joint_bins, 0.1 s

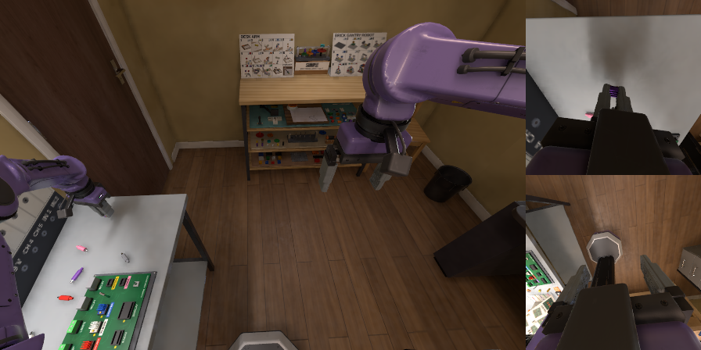R joints 163 44 45 117 -10 -104 83, 382 -185 1241, 0 0 -100, 0 -100 0, 94. L joints 114 32 -6 59 8 -59 -23, 550 537 917, 1 0 -100, -20 -98 0, 15. Torso joints 829. Base. Camera 129 -3 1545, 68 -3 -74, -5 -100 0

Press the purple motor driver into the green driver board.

128 128 128 128 128 128 128 255 137 121 127 145 125 136 129 0 128 128 128 128
